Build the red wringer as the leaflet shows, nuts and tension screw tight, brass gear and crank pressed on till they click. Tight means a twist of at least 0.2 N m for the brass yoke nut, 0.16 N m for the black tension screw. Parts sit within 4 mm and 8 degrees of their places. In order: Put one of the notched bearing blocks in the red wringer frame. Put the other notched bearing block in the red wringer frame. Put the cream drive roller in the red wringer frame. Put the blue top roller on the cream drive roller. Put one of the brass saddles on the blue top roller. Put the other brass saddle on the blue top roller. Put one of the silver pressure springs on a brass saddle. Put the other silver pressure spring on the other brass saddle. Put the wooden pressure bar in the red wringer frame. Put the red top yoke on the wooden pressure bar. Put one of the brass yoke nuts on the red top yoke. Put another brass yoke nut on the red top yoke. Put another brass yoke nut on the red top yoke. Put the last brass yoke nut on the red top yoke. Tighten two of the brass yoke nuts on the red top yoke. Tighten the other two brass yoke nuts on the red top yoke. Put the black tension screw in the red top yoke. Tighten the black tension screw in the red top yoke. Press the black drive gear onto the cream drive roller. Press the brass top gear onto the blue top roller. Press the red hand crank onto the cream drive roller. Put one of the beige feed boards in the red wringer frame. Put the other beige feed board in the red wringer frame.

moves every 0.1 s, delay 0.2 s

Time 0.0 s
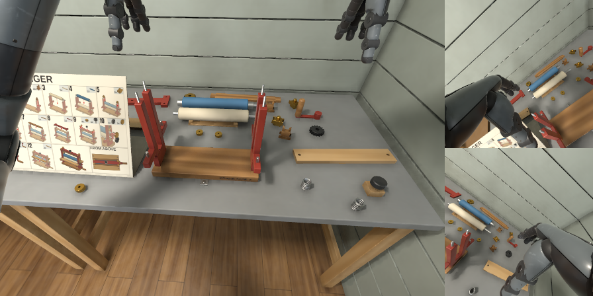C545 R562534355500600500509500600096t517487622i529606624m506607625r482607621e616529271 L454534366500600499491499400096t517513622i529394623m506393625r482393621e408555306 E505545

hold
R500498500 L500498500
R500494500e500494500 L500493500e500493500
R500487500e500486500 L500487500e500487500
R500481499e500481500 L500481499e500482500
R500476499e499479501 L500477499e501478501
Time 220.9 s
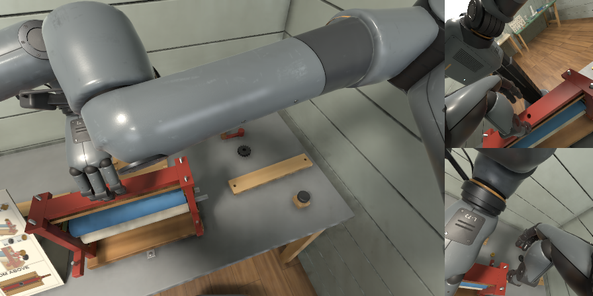C551 R471572319502600500497500600054t517512623i527582625m506582624r484582621e561526311 L442590305500600499470501595053t517488623i527419625m506419625r484419621e379545267 E500550

Lt500510501i501489501m500492501r501514495
Lt500519500i502480500m500483501r503533478
Lt500522499i502480499m500478500r502537459
Lt500516498i501489498m500482499r501525455
Li501494498r500510470
hold
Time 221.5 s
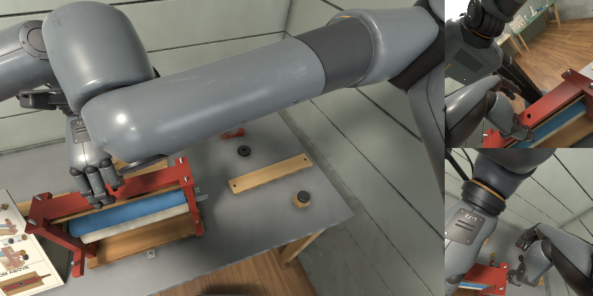C551 R471572319502600500497500600054t517512623i527582625m506582624r484582621e561526311 L442590305500600499470501595087t517505624i528400625m506404626r487450601e379545267 E500550

Lr500501494
Lm500499500r500500495
B502500500
B512500500
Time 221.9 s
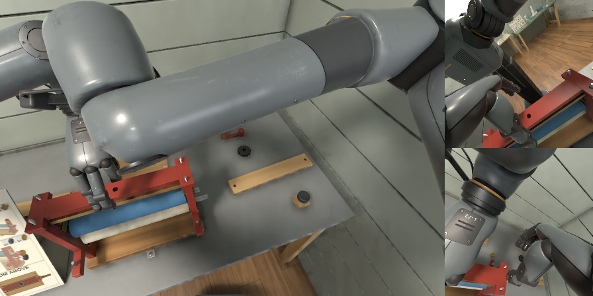C551 R471572319502600500497500600054t517512623i527582625m506582624r484582621e561526311 L442590305500600499470501595096t517513622i529396624m506394625r487460569e379545267 E500550

B527500500
B541500500
B548500499
B548500499
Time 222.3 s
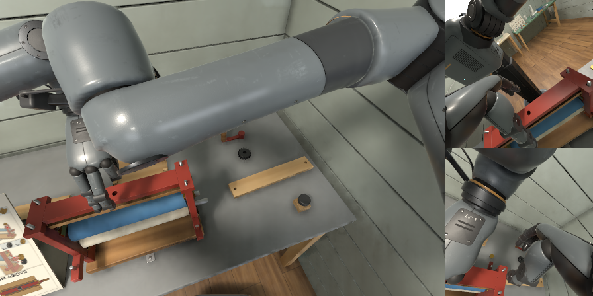C550 R471571320502600501497499600054t517512623i527582625m506582624r484582621e561527314 L442590305499600500470500595096t517513622i529396624m506393625r487460566e379546270 E500551

B541500499
B527500500
hold
hold
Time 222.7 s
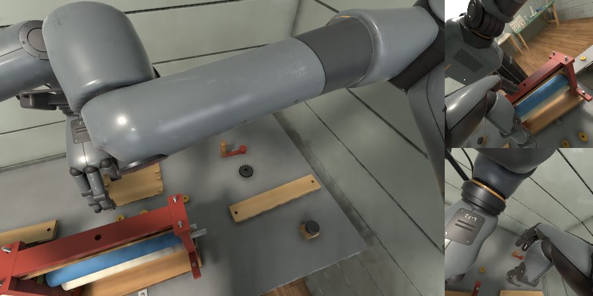C551 R471572319502600499497501600054t517512623i527582625m506582624r484582621e561526309 L442591304500600498469502595096t517513622i529396624m506393625r487460566e379545265 E500550

hold
hold
hold
hold
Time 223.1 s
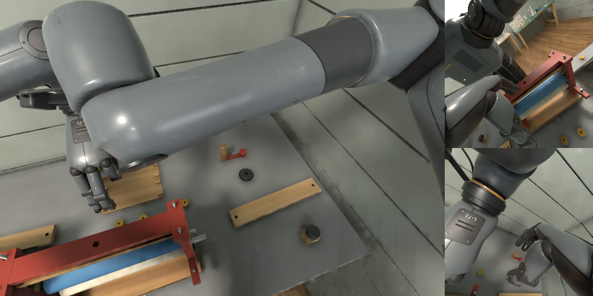C550 R471571320502600501497499600054t517512623i527582625m506582624r484582621e561527313 L442590305499600499470500595096t517513622i529396624m506393625r487460566e379546269 E500550

hold
hold
hold
hold
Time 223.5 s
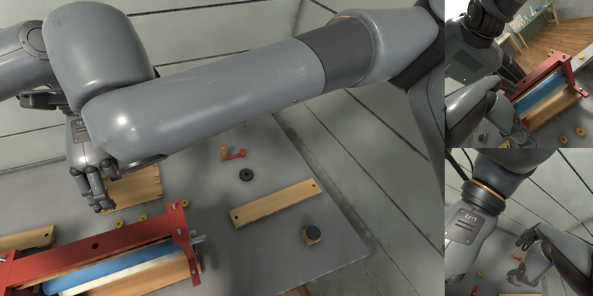C551 R471572319502600500497500600054t517512623i527582625m506582624r484582621e561526311 L442590305500600499470501595096t517513622i529396624m506393625r487460566e379545267 E500550

hold
L499506502500498500500t500491502i500503501m500503500
L499512502500495500500t500485502i499508501m500509500
L499517503500492500500t500483501i499511500m500512500
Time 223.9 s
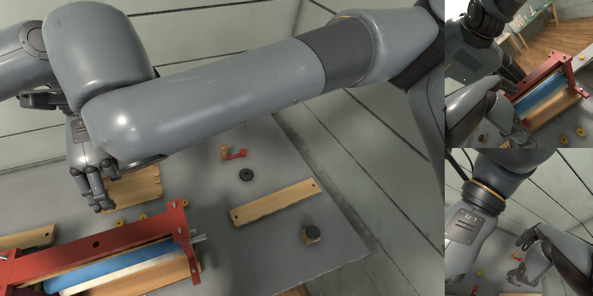C551 R471572319502600500497500600054t517512623i527582625m506582624r484582621e561526311 L442591305500600499469501595096t517513622i529396624m506393625r487460566e379546267 E500550

L498522505500489500500t500488500i499509499m500512500
L497530507500486500500t500490500m500512500
L497534508501485500500t500488500i500505499m500512500
L497536508501484500500i499510500m500512500
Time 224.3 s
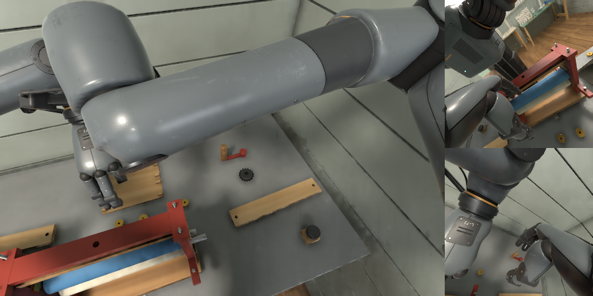C551 R471572320502600500497500600054t517512623i527582625m506582624r484582621e561526311 L442600307500600499456501590071t517495624i528409625m506406625r487460566e378548265 E500550

L497537507501483500500i499513500m500512500
L497537507501483500500t500497500i499512500m500505500
L497537508501483500500t500498500i500505500m500505500
L497537508501483500500t500498500i500504500m500503500
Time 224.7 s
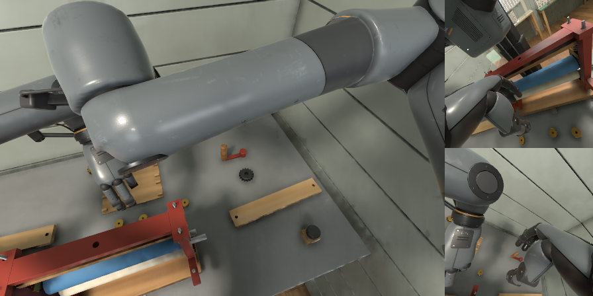C551 R471572319502600500497500600054t517512623i527582625m506582624r484582621e561526311 L440616310499600499435501576048t517484624i527420625m506421625r487460566e377553262 E500550

L497537507501483500500e499508495
L498536507501484500500t500490498i499507499m500506498r500499498e499507496
L498534506501485500500t500498500i500501500m500502500r500500501
L498529505501486499500t500501500i500499500m500499500r500500501
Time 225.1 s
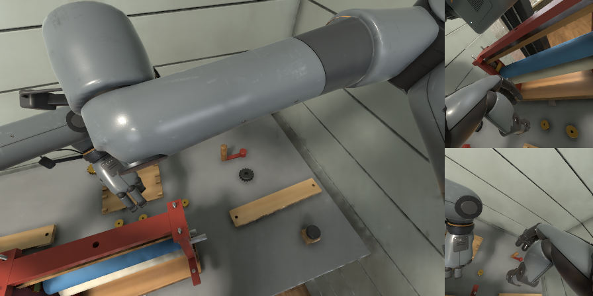C551 R471572319502600500497500600054t517512623i527582625m506582624r484582621e561526311 L439633313499600499417500556042t517482624i526425625m506424625r487460566e377557261 E500550

L497524504501489500500t500504501m500498501
L498517503501492500500
L500511503501494500500
L500506501
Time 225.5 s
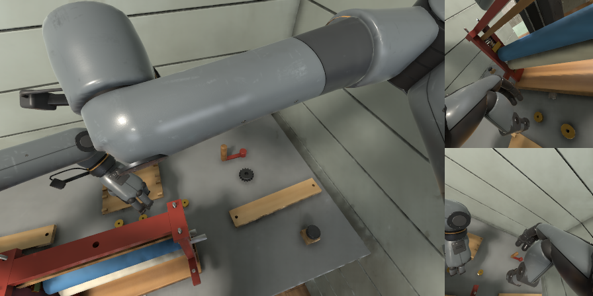C551 R471572319502600500497500600054t517512623i527582625m506582624r484582621e561526311 L438644315500600499409500541039t517481624i526425625m506425624r487460567e377561260 E500550

hold
hold
hold
hold
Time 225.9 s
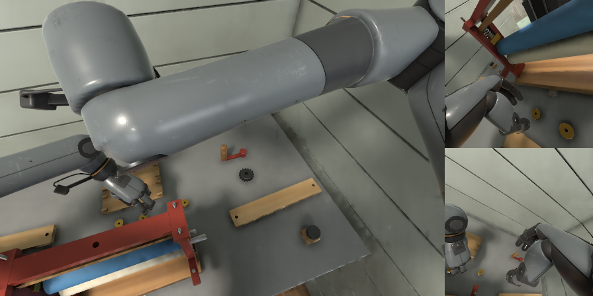C551 R471572319502600500497500600054t517512623i527582625m506582624r484582621e561526311 L438647316500600500407500536040t517481624i526425625m506425625r487460567e377562259 E500550

L500505498
L500512496
L500517494
L501519494
L501519495
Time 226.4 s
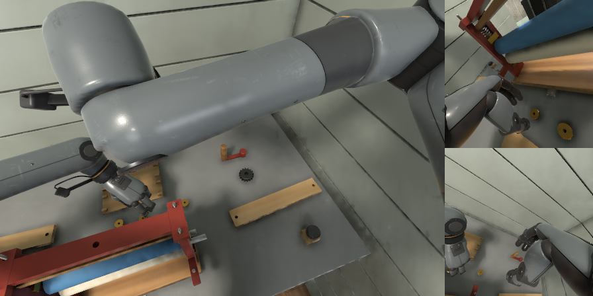C551 R471572319502600500497500600054t517512623i527582625m506582624r484582621e561526311 L438651315500600500407500536040t517481624i526425625m506425625r487460567e377564259 E500550

L500516496
L500515498
L500514499
L500513499
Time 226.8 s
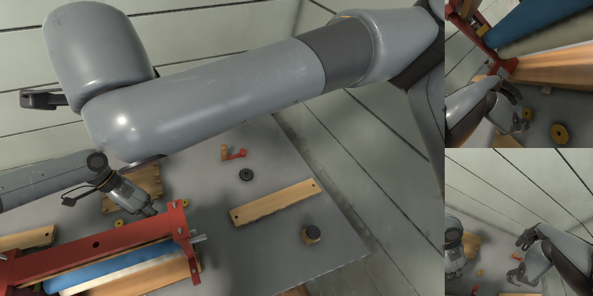C551 R471572319502600500497500600054t517512623i527582625m506582624r484582621e561526311 L438659313500600500407500536040t517481624i526425625m506425625r487460567e378569259 E500550

L500511500
L500506500
hold
hold
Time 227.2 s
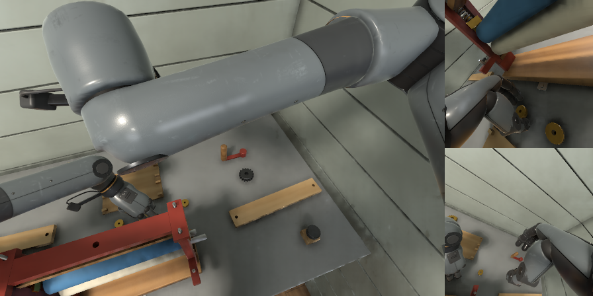C551 R471572319502600500497500600054t517512623i527582625m506582624r484582621e561526311 L438664313500600500407500536040t517481624i526425625m506425625r487460567e379571259 E500550

Lt500496500i500502500m500503500
Lt500490500i499508500m500509500
Lt500487500i499512500m500512500
Lt500488500i499512500m500512500
Lt500498499i500501500m500501499
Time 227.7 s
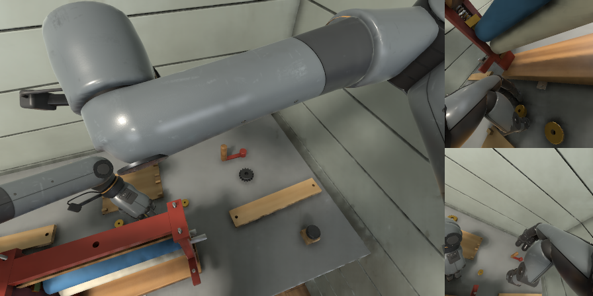C551 R471572319502600500497500600054t517512623i527582625m506582624r484582621e561526311 L438664313500600500407500536034t517478624i526427625m506428625r487460567e379571259 E500550

Lt501488496i500504498m500505497r500500498
Lt502477491i499508497m500511495r500500497
Lt503470487i499514495m500515493
Lt502476490i499511496m500514494r500500497
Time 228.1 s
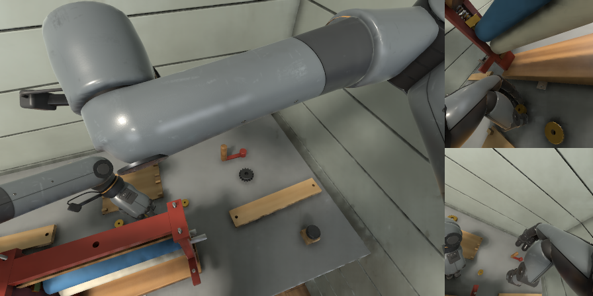C551 R471572319502600500497500600054t517512623i527582625m506582624r484582621e561526311 L438664313500600500407500536018t517469623i525436624m506435624r487460566e379571259 E500550

Lt502482494i499509497m500513495r500500497
hold
L501495500r500500497
L500490500r500500497
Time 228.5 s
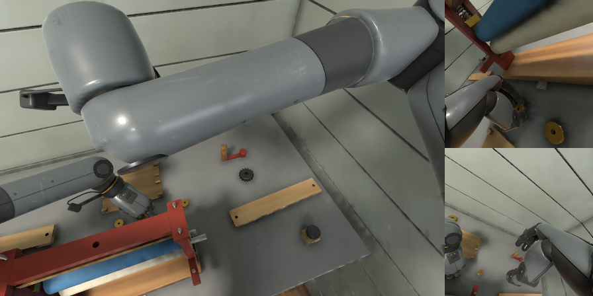C551 R471572319502600500497500600054t517512623i527582625m506582624r484582621e561526311 L438664313500600500407500536016t517468623i525437624m506435624r487460562e379571259 E500550

L500487500
L500485500r500499497
L500482500
L500481499
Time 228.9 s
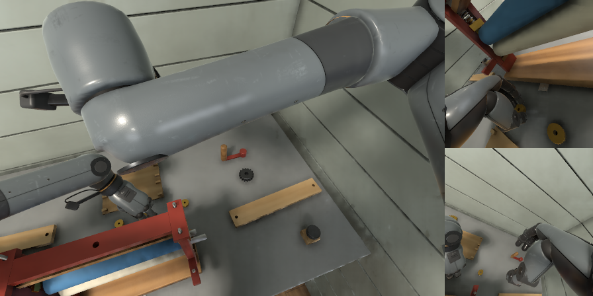C551 R471572319502600500497500600054t517512623i527582625m506582624r484582621e561526311 L438660313500600500407500536016t517468623i525437624m506435624r487460559e378568258 E500550

L500484499
L500488500r500499499
L501493500
hold
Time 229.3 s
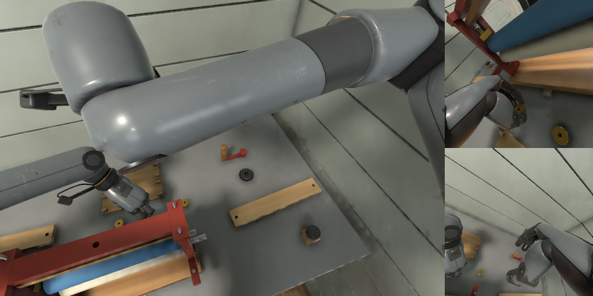C551 R471572319502600500497500600054t517512623i527582625m506582624r484582621e561526311 L438653313500600500407499536016t517468623i525437624m506435624r487459557e377565257 E500550

L500500500
hold
hold
hold
L500492500
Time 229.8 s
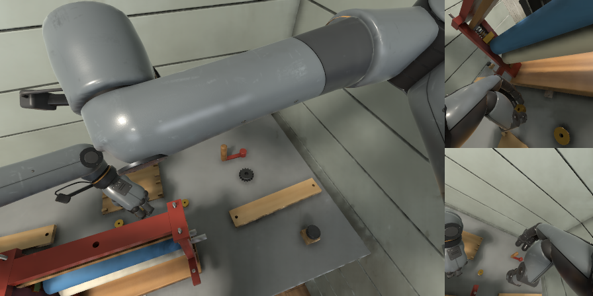C551 R471572319502600500497500600054t517512623i527582625m506582624r484582621e561526311 L438651313500600500407500536016t517468623i525437624m506435624r487458556e377564257 E500550

L500484500500501500500
L500475500500503500500e498484501
L501467500500503500500e497479499
L500459500500504500500t502480493r500499500e497477497
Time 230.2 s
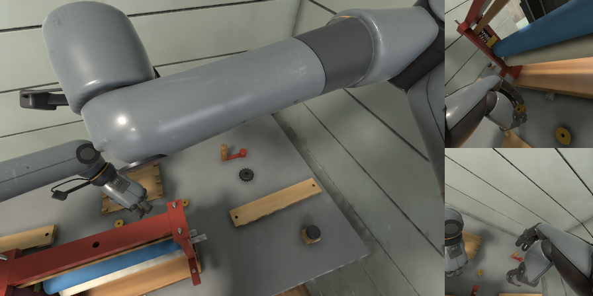C551 R471572319502600500497500600054t517512623i527582625m506582624r484582621e561526311 L438645313500600500408500538016t517468623i525437624m506435624r487458556e376560257 E500550

L500454499499505500500e498476498
L501451500499505500500
L501449500500504500500t502477491i499510497m500514494
L501448500500504499500t502474490i499512496m500516493
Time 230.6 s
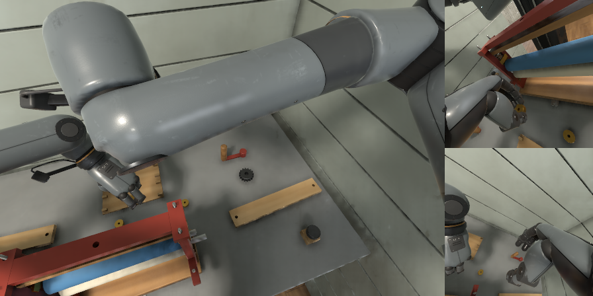C551 R471572319502600500497500600054t517512623i527582625m506582624r484582621e561526311 L438628313500600500410499543016t517468623i525437624m506435624r486457556e375551256 E500550

L500449500499505499500t503472489i499513496
L500449499499506500500i499512496
L499449499499506500500
L498449497499507500500
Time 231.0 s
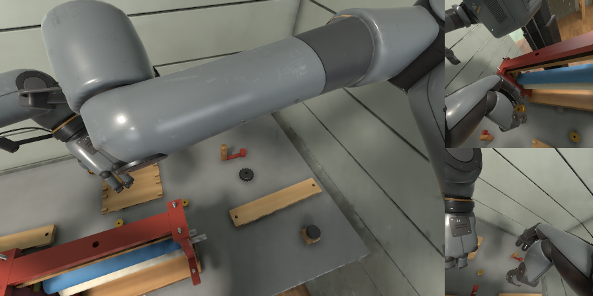C551 R471571320502600500497500600054t517512623i527582625m506582624r484582621e561526311 L438605313500600501413500550015t516468623i525438624m506435624r486457556e375541254 E500550

L496452495499509500500
L492464490499512500500
L487477485499515500500
L485489483499517500500
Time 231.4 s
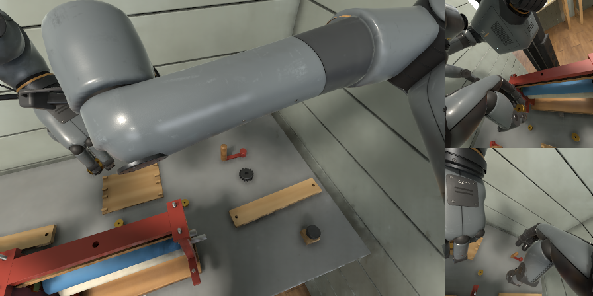C551 R471571319502600500497500600054t517512623i527582625m506582624r484582621e561526311 L437584311500600501420500560015t516468623i525438624m506435624r486457556e376535253 E500550

L484497483500516500500
L486500484500514500500
L489500486499512501500
L492501490499509501500t503476490i499511496
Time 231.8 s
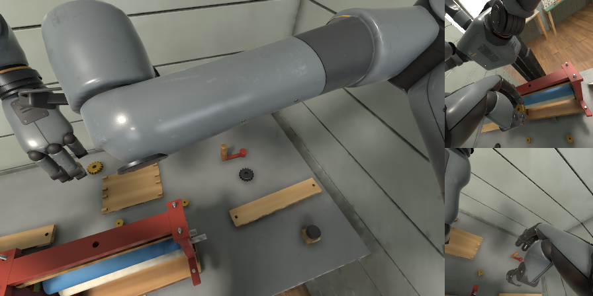C551 R471571319502600500497500600054t517512623i527582625m506582624r484582621e561526311 L430579303500600501437500578015t516468623i525438624m506435624r486457556e376530249 E500550

L495501494500506500500t503479492i499509497m500514494
L498500497500503500500t502482494i499507498m500513495
L499499499
Lm500512495
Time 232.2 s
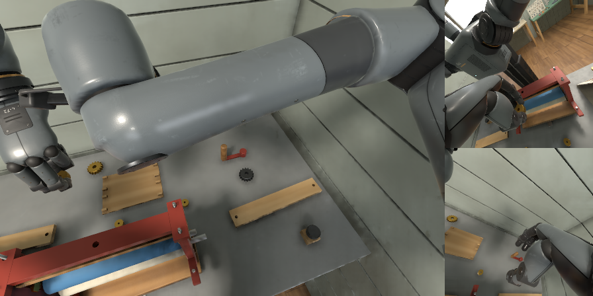C551 R471571319502600500497500600054t517512623i527582625m506582624r484582621e561526311 L427580299500600500447500585016t517468623i525437624m506435624r486457556e377527246 E500550

hold
L500500500 B500500501
B500500510
B500500526
R499500499 L499500499 B500500544
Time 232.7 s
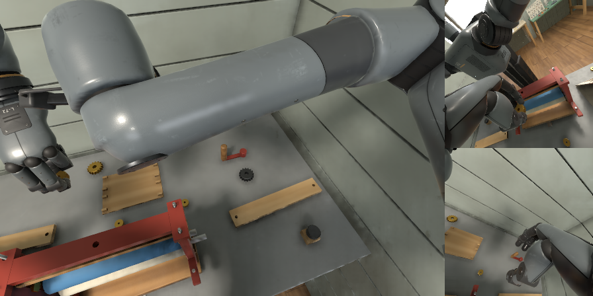C551 R471571319502600500497500600054t517512623i527582625m506582624r484582621e561526311 L427580299500600500447500585016t517468623i525437624m506435624r486457556e377527246 E500550

B500500557
B500500564
R498499499 B500500565
L500499499 B500500560
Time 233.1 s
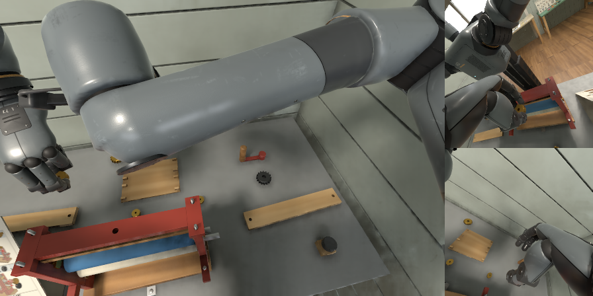C551 R471571319502600500497500600054t517512623i527582625m506582624r484582621e561526311 L427580299500600500447500585016t517468623i525437624m506435624r486457556e377527246 E500550

B500500550
R502500500 B500500534
L502500501 B500500516
R503500501 L503500502
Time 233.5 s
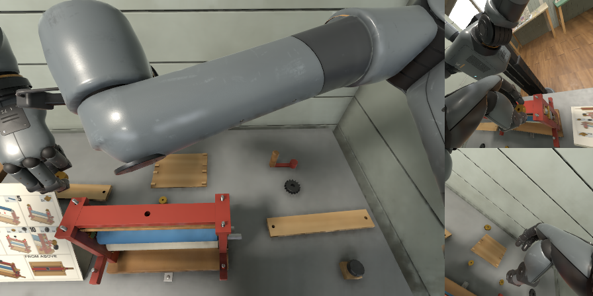C550 R471571319502600500497500600054t517512623i527582625m506582624r484582621e561526311 L427580299500600500447500585016t517468623i525437624m506435624r486457556e378526246 E500550

hold
hold
hold
R499500499
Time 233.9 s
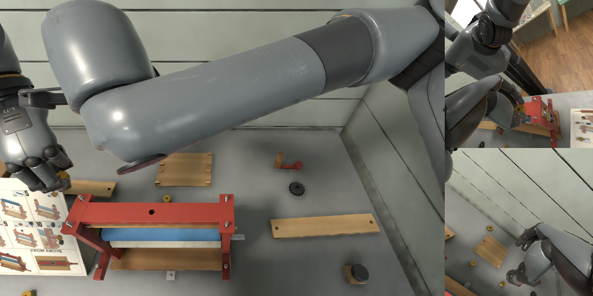C551 R471571319502600500497500600054t517512623i527582625m506582624r484582621e561526311 L427580299500600500447500585016t517468623i525437624m506435624r486457556e377527246 E500550

hold
hold
hold
L500506500
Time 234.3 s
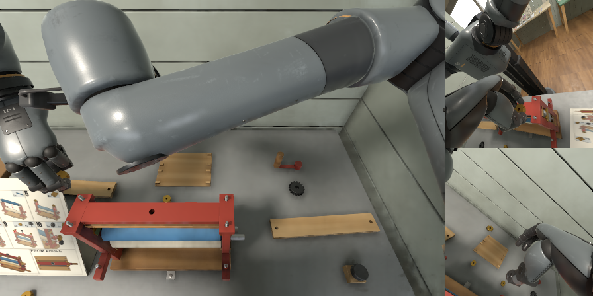C551 R471571319502600500497500600054t517512623i527582625m506582624r484582621e562526311 L427580300500600500447500585016t517468623i525437624m506435624r486457556e377527246 E500550

L500513499500501500500
L500518498500502500500
L499520499500502500500
L500518499t503480493i499509497m500513494
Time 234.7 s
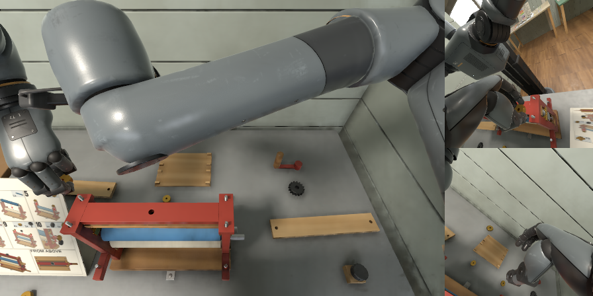C551 R471571319502600500497500600054t517512623i527582625m506582624r484582621e561526311 L427583299500600500448500585016t517468623i525437624m506435624r486457556e377527246 E500550

L500513499500501500500t502481494i499508498
L500506499
Lm500512495
L500500500
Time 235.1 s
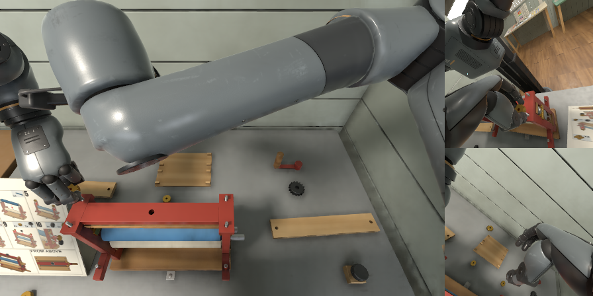C551 R471571319502600500497500600054t517512623i527582625m506582624r484582621e561526311 L427590299500600500450500586016t517469623i525437624m506436624r486457556e376530247 E500550

hold
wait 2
L500503500
L499507501500500499500
L499507501
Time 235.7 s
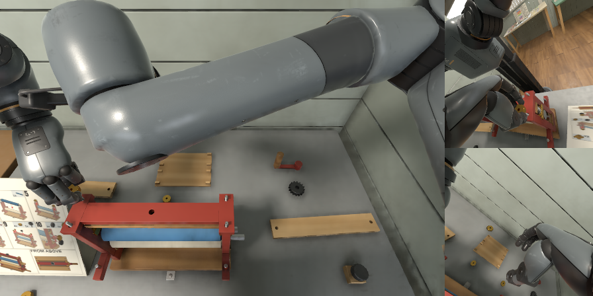C551 R471571319502600500497500600054t517512623i527582625m506582624r484582621e561526311 L427591299500600500450500586016t517469623i525438624m506436624r486457556e376530247 E500550

L500505501
L501504500
L500504500
L500504500
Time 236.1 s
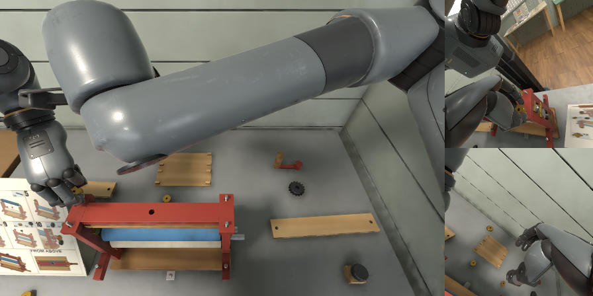C551 R471571319502600500497500600054t517512623i527582625m506582624r484582621e561526311 L427594299501600500450501586016t517469623i525438624m506436624r486457556e376531248 E500550

L500505500t502478492i499509497m500513495
Lt503475490i499511496m500514494
Lt502481493i500508497m500512495
L500500500501500500500t502480493m500513495
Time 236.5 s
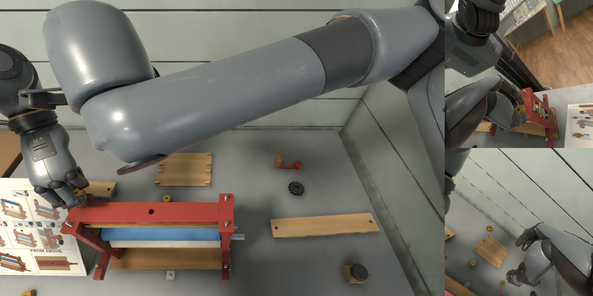C550 R471571319502600500497500600054t517512623i527582625m506582624r484582621e561526311 L427595299501600500450501586016t517469623i525438624m506436624r486457556e376532248 E500550

Lt502477491i499510496m500514494
Lt502478492
Lt502482494i500508498m500512495
hold
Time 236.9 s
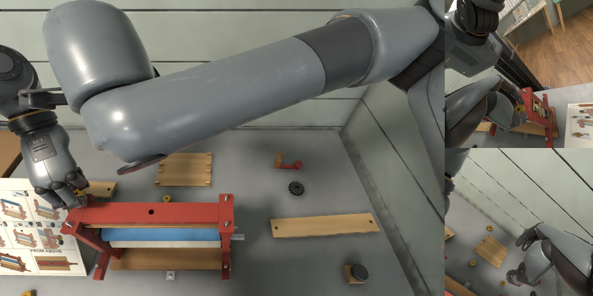C551 R471571319502600500497500600054t517512623i527582625m506582624r484582621e561526311 L427596299501600500450500587015t517468623i525438624m506435624r486457556e376531248 E500550

hold
L499500501
hold
Lt502480493i499509497m500513495
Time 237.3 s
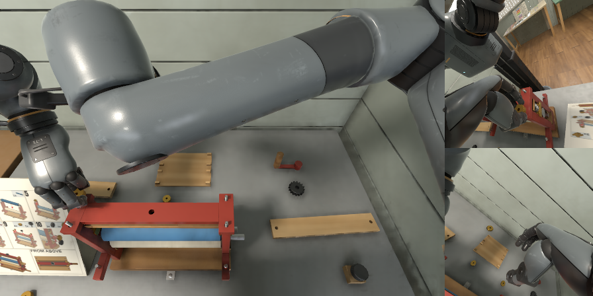C551 R471571319502600500497500600054t517512623i527582625m506582624r484582621e561526311 L427596299501600500450500587016t517468623i525437624m506435624r486457556e376531248 E500550

Lt502477492i499511496m500514494
Lt503474490i499512495m500516493
L499502501t503473489i499513495m500517492
L499504501500500501500
L500505501t501486496i500506498m500509497
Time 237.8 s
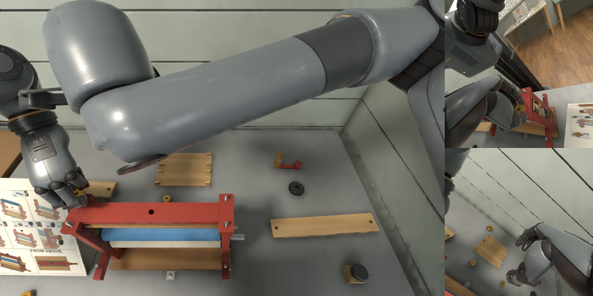C551 R471571319502600500497500600054t517512623i527582625m506582624r484582621e561526311 L426596299501600500450500587015t517468623i525438624m506435624r486457556e376531248 E500550

Lt500501500i500500501m500500501
L499501501i500499500m500499500
Lt500502500i500499500m500499500
Lt500502500i500498499m500499499
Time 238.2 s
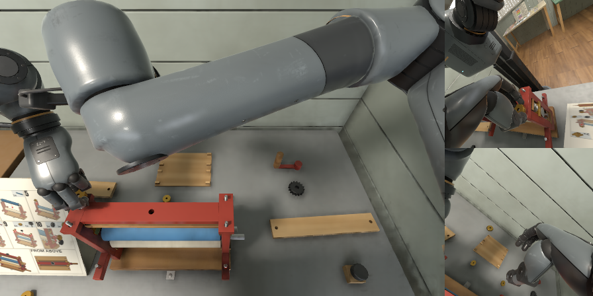C550 R471571319502600500497500600054t517512623i527582625m506582624r484582621e561526311 L427597300500600500450500587017t516469623i525437624m506435625r486457556e376532249 E500550

Lt500503500i500498500m500498500
Lt500509500i501491500m500492499r500502504
Li501490501m500491500r500503506
Li501493501m500494500r500503507
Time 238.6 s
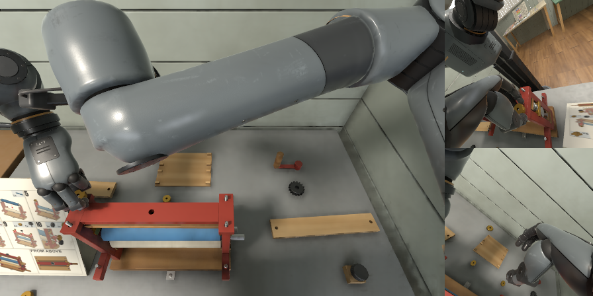C551 R471571319502600500497500600054t517512623i527582625m506582624r484582621e561526311 L426597300500600500450500587023t516472623i525434624m506431625r486457556e376532248 E500550

Lt500503500i500498500m500499500r500501506
Li500501500m500502500r500500504
L500500500r500500503
hold
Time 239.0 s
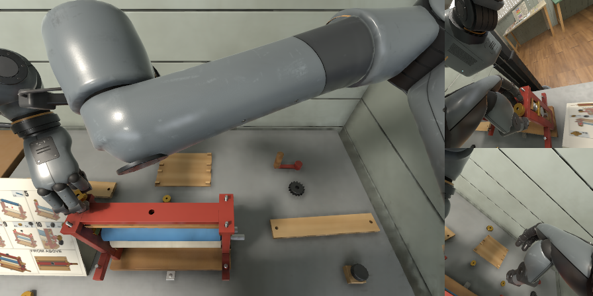C551 R471571319502600500497500600054t517512623i527582625m506582624r484582621e561526311 L426597300500600500450500587038t516479623i526426625m506425624r487460564e376532248 E500550

Lr500500501
hold
Rt500499501i500501501m500500501
Rt500494501i501507501m500504501r501494499
Rt500486501i501514501m500512502r502474488
Rt500480499i502521499m500520501r503462469
Rt500481497i501515498m500521499r502466455
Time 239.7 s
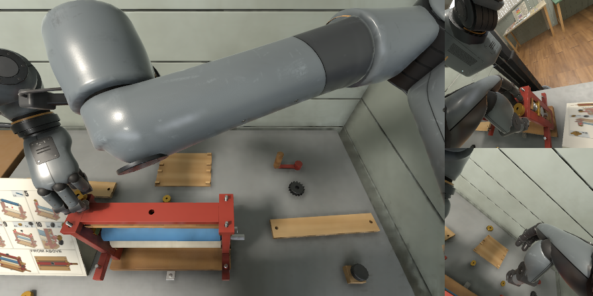C551 R471571319502600500497500600060t517508624i527586626m506584625r485579620e561526311 L426597300500600500450500587037t516480623i526427625m506426624r487460567e376532248 E500550

Ri501510497r501483459
Ri500504499
hold
Ri500501500r500500496
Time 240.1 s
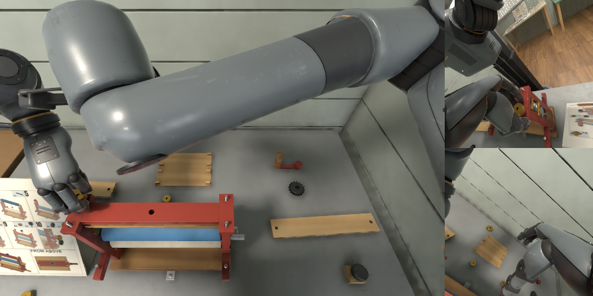C551 R471571319502600500497500600096t516488622i529604624m506606625r487540573e561526311 L426597300500600500450500587037t516480623i526427625m506426624r487460567e376532248 E500550

Rr500500498
Rt500509502i500498501m500497500 L500499500
R502500501500498500500t500515502i499494501m500492500 L500493500
R505500502500495500500t500518502i499489501m500487501 L500485499
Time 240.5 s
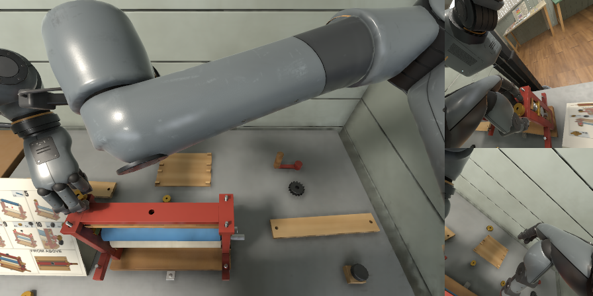C551 R471571319502600500497500600096t516487622i529605624m506607624r487540567e561526311 L426597300500600500450500587037t516480623i526427625m506426624r487460567e376532248 E500550

R509500503500492500500t500514500i499487500m500487500 L499475498500498500500
R511499503500489500500t500512500i499489500m500488500 L496469496500495500500
R513499504500486500500t500513500i499490500m500488500 L491470493500490500500
R515500505500484500500t500511500i499489500m500488500 L486474490500485500500
